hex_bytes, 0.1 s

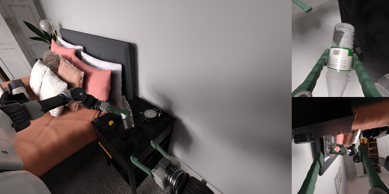R -7 506 295, -62 31 72, -76 0 -65, 100. L -116 517 546, 94 32 -10, -20 78 59, 57. Camera 626, 0 58 82, 100 0 0

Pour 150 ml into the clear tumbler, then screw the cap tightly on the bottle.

8008018008008008003197E67CC7F17977F38C18C6
